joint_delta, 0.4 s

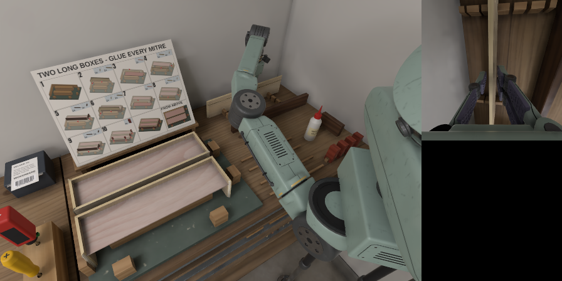R joints 41 107 89 51 83 96 43, 505 -629 94, 9 -10 -99, -70 70 -14, 22. Torso joints 598. Base. Camera 414 300 693, 19 -67 -71, -96 -27 -1

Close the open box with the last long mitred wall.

R502500500496500500501478 B500500500
